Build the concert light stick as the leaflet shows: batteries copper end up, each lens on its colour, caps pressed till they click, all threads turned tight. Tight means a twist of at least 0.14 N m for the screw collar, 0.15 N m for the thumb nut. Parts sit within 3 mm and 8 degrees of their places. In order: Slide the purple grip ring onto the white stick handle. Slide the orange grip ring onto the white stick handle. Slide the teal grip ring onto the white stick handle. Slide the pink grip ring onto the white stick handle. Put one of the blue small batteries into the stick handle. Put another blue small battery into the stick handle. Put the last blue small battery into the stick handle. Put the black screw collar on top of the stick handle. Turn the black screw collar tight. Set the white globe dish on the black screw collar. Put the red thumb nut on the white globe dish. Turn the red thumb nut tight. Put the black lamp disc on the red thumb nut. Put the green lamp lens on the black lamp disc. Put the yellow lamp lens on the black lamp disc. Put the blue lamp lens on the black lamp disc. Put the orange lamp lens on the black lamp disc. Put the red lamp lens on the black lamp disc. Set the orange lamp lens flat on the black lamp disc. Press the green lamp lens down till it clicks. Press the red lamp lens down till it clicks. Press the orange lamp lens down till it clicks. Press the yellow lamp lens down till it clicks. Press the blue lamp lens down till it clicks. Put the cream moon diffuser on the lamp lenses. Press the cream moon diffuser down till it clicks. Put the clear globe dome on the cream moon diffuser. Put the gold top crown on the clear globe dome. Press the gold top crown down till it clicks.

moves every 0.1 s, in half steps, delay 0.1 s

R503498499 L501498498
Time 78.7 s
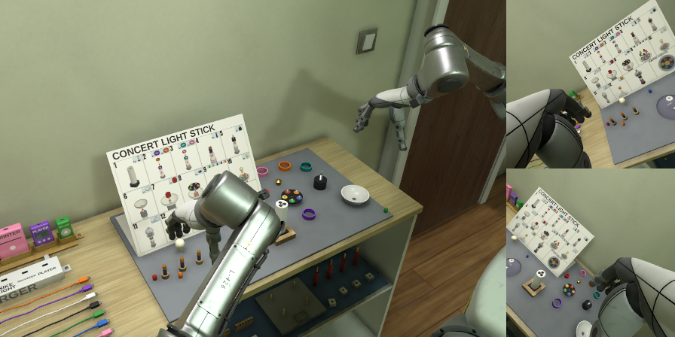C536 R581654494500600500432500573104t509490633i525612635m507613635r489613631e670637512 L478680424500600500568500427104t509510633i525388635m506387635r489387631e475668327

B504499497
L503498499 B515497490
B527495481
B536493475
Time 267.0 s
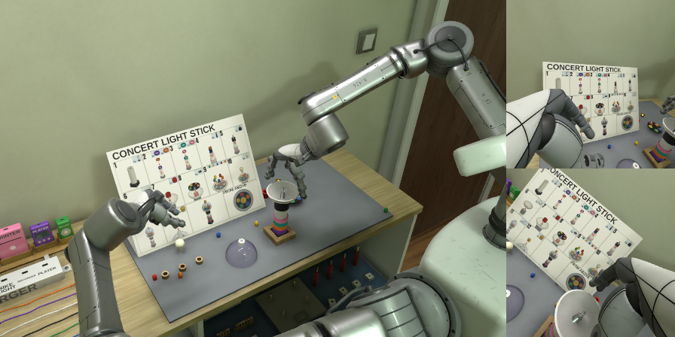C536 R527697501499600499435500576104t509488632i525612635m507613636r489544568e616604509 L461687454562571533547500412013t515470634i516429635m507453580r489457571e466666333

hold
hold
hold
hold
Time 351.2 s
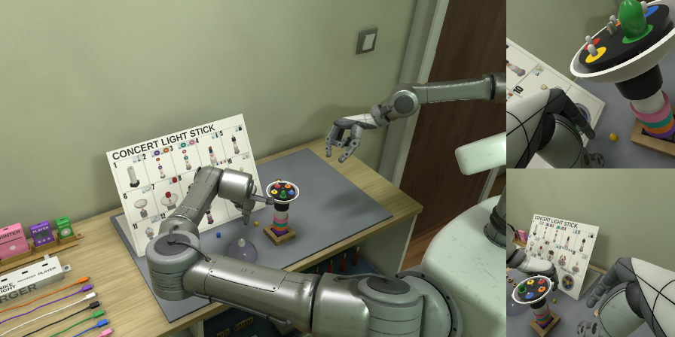C536 R565690526463582456423500564011t515531634i516571635m507547580r489543571e686633521 L502733508500600504488504401012t515469634i517430635m507453581r489456571e469670401

R534516529483494515500e534590496
R521522517484494513500e523612501
R512526507486496509500e510608502 Le501502503
R506516502491498505500e502568501 Le501500503
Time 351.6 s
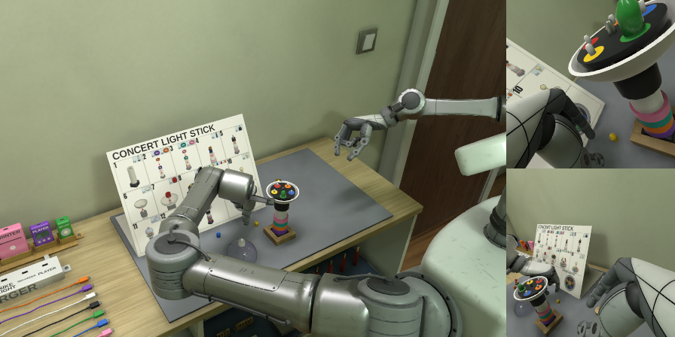C536 R571693532459573445420500560011t515531634i516571635m507547580r489543571e695651519 L502734508500600505488504401012t515469634i517430635m507453581r489456571e469669401

R501504498
hold
hold
hold
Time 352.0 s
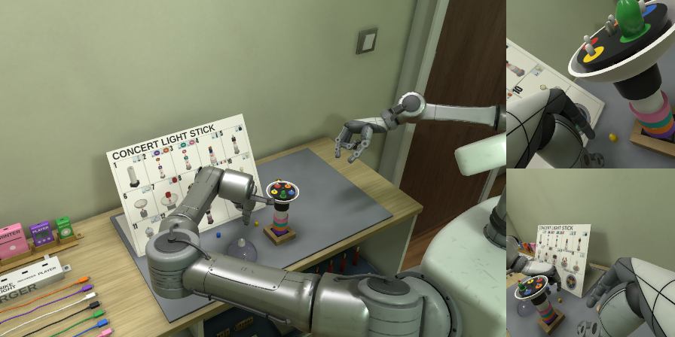C536 R572695532458571443420500560011t515531634i516571635m507547580r489543571e696659519 L502734508500600505488504401012t515469634i517430635m507453581r489456571e469669401

hold
R498498495 L499498497
hold
L498498495
R499498497
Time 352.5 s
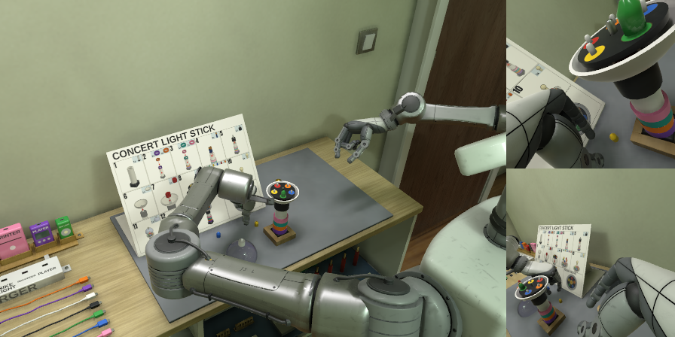C536 R571695531458571443420500560011t515531634i516571635m507547580r489543571e696659519 L502734508500600504488504401012t515469634i517430635m507453581r489456571e469669401

hold
L501498498
L512502503
L524508510
L532518513500502500500
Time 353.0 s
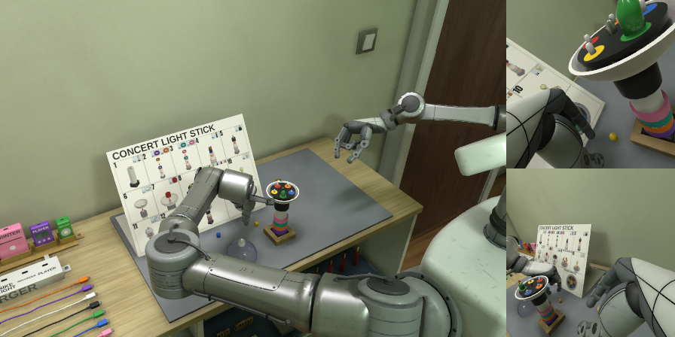C536 R571695532458571443420500560011t515531634i516571635m507547580r489543571e696659519 L503734508500600504489504401012t515469634i517430635m507453581r489456571e469669401

L532526513
L520530508
L506528500
L501518496
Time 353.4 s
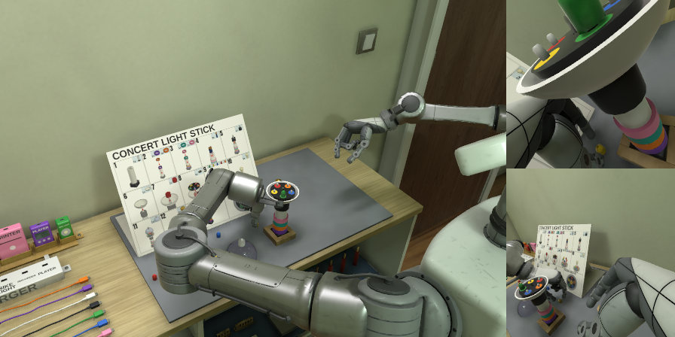C536 R571695532458571443420500560011t515531634i516571635m507547580r489543571e696659519 L508739511500600504488504401012t515469634i517430635m507453581r489456571e472672406

hold
hold
Lt500499500
Lt501496500i500503500
Lt501495500
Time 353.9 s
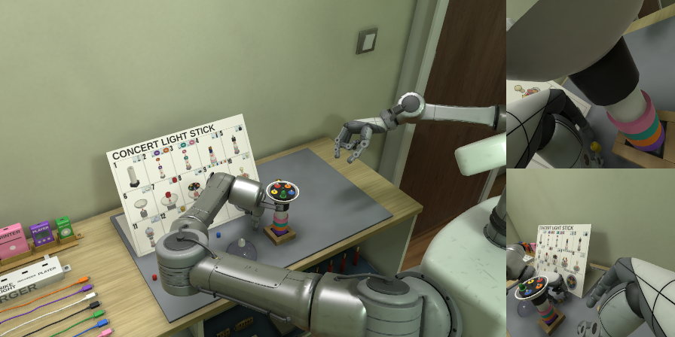C536 R571695532458571443420500560011t515531634i516571635m507547580r489543571e696659519 L509742511500600504488504401011t515469634i517430635m507453581r489456571e472673406

Lt501496500i500504500
Lt501496500i500504500
Li500504500
Lt500497500i500504500
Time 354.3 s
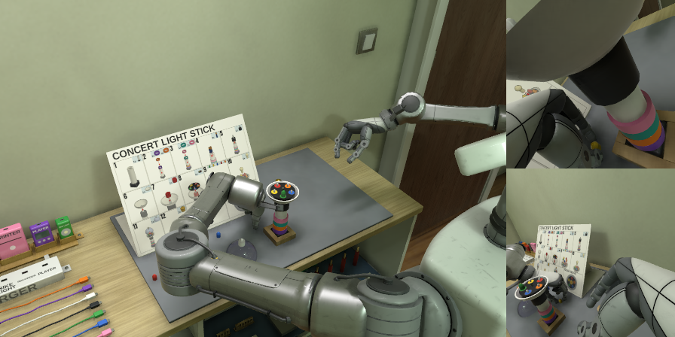C536 R571695532458571443420500560011t515531634i516571635m507547580r489543571e696659519 L509742511500600504488504401003t516463634i517435635m507453581r489456571e472673406

Lt500497500i500504500
Lt500498499i500502499m500500499
Lt500494498i501506498m500500498r500500498
Lt501490497i502509497m500500496r500500497
L496484500500498500500t501490497i502510497r500500497
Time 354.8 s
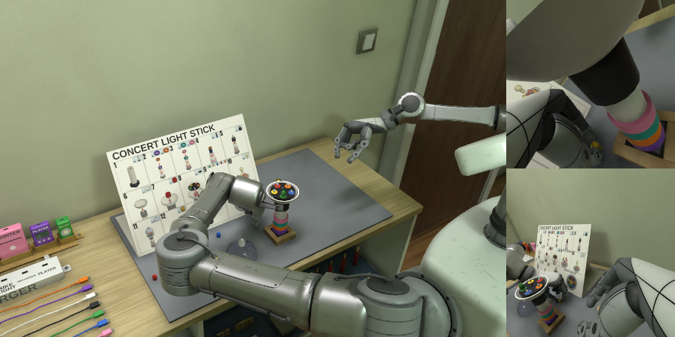C536 R571695532458571443420500560011t515531634i516571635m507547580r489543571e696659519 L509742511500600504488504401001t516462634i517437635m507453580r489456571e472673406

L488462504500496500500t501489497m500500497r500500497
L471440512500490500500t501489497i501510497m500500497r500500497
L458424520500484500500t501489497m500500497r500500497
L470412512500480500500t501490497m500500497r500499497
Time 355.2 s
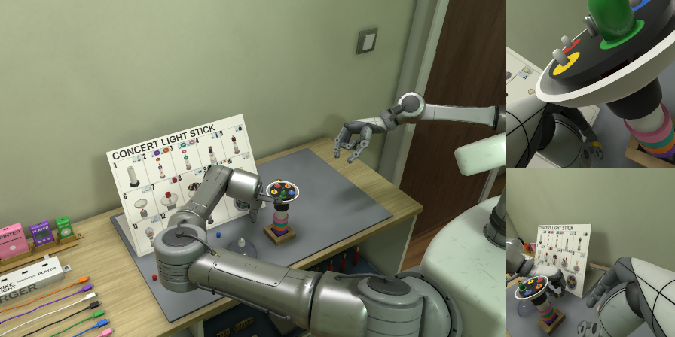C536 R571695532458571443420500560011t515531634i516571635m507547580r489543571e696659519 L505735513500600504492504400000t517461634i518437635m507453576r489456567e472669406

L497404497500480500500t501490497m500500497r500499497
L521400485500482500500
L531400476500482500500t501490496m500500497r500499497
L535402473500482500500t501490496m500500497
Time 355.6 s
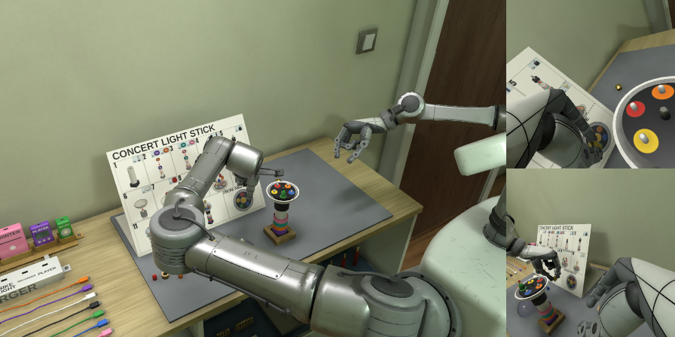C536 R571695532458571443420500560011t515531634i516571635m507547580r489543571e696659519 L504715514500600504506504400000t517461634i517437635m507453572r489455563e470657406

L537406472500482500500t501490497m500500497r500499498
L545424462499482502500
L557448449497480501500t501490497m500499498r500499500
L550480451498482499500
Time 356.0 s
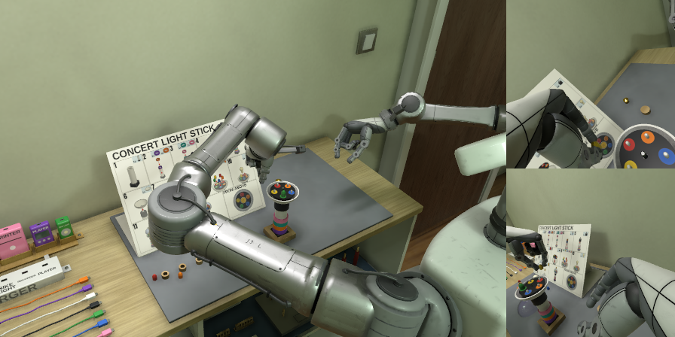C536 R571695532458571443420500560011t515531634i516571635m507547580r489543571e696659519 L512696507499600505520505402000t517461634i517438635m507453569r489454560e471643406

L531506465498486499500
L514514480498492499500
L506506491
hold
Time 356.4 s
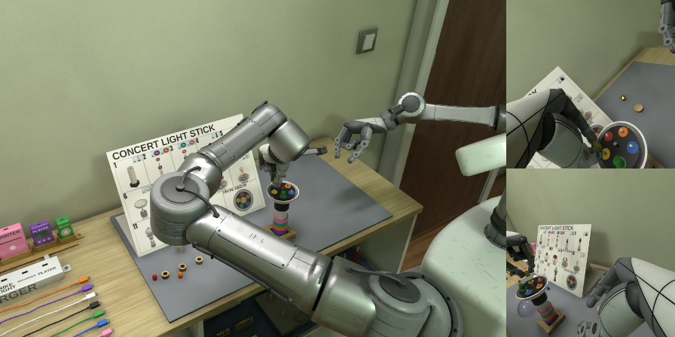C536 R571695532458571443420500560011t515531634i516571635m507547580r489543571e696659519 L520695500499600504530505405000t517461634i517438635m507452567r489454561e472639406

L501498496500500500500
hold
hold
L499500497502500501500
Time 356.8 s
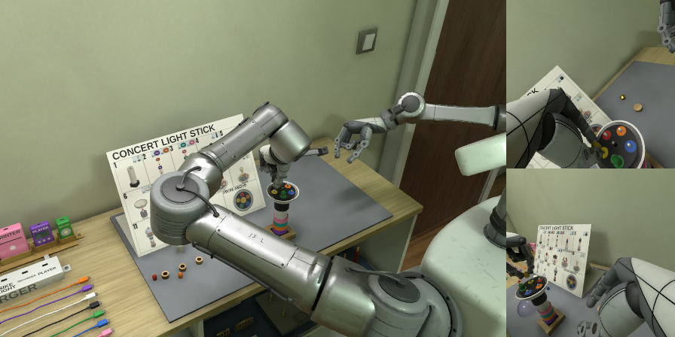C536 R571695532458571443420500560011t515531634i516571635m507547580r489543571e696659519 L520695500499600504531504405000t517461634i517438635m507452567r489454561e472639406

L500502496506500502500
L500508496
L500514496
L499518497502500501500
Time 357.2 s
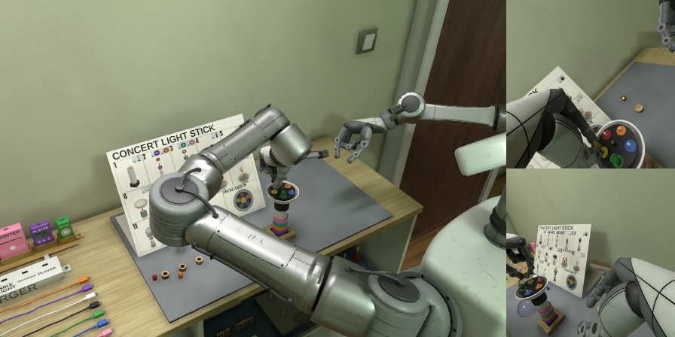C536 R571695532458571443420500560011t515531634i516571635m507547580r489543571e696659519 L520696500498600506531507405000t517461634i517438635m507452567r489454561e472640406

L499516497
L499510497
hold
hold
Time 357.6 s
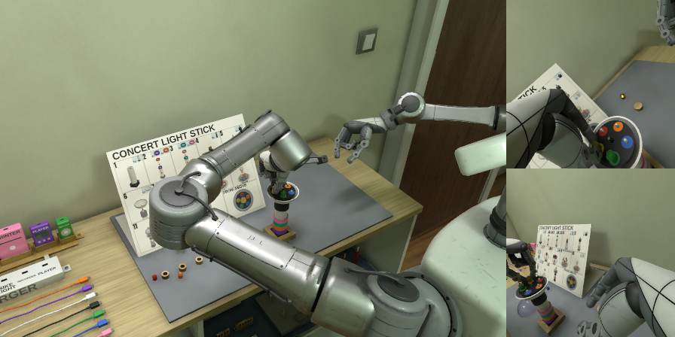C536 R571695532458571443420500560011t515531634i516571635m507547580r489543571e696659519 L520699500497600507530507405000t517461634i517438635m507452567r489454561e471642406

L501498498
hold
Lt500493498i501507498
L499498497500502500500t500498500i500502500
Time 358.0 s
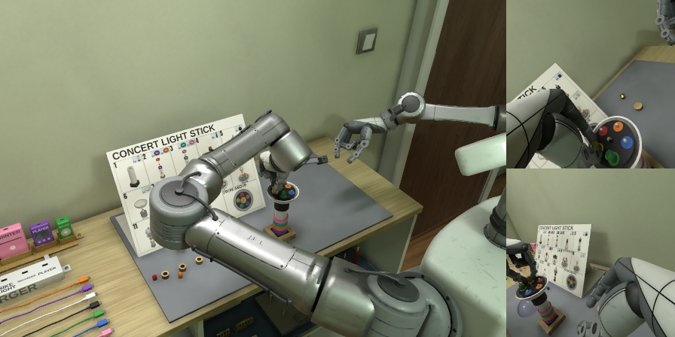C536 R571695532458571443420500560011t515531634i516571635m507547580r489543571e696659519 L520699500497600507531507405000t517461634i517438635m507452567r489454561e471642406

Lt500501500i500499500
L500498496500504500500
Lt500501499i500499499
L499496497500504500500
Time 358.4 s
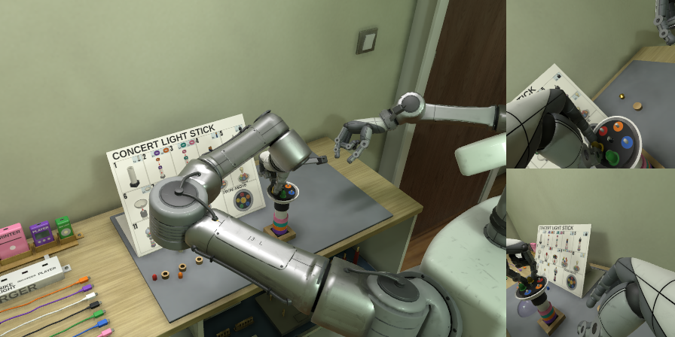C536 R571695532458571443420500560011t515531634i516571635m507547580r489543571e696659519 L520699500497600507529507404003t516463634i517436636m507452567r489454561e471642406

L497490497t499504500i499496500
L487478495t499506500i499494500m500501505r500502504
L471474493500498500500m500501504r500503507
L442490488500496500500m500501508r500503507
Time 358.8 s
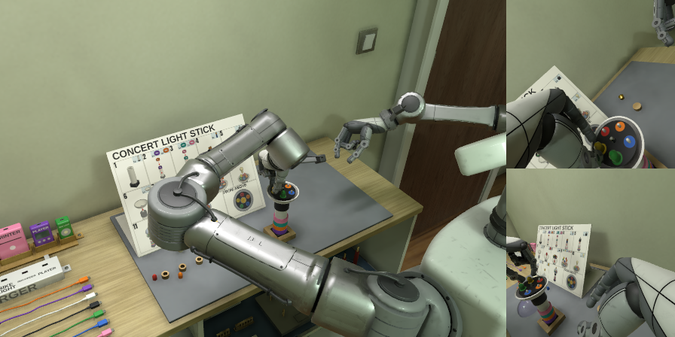C536 R571695532458571443420500560011t515531634i516571635m507547580r489543571e696659519 L518697500497600507527507404008t516467634i516432635m507452569r489454562e471641405

L421518483498494499500m500500505r500501506
L421548483498494499500
L431566485500494500500m499500502
L437574486500494500500m499500502r500500501
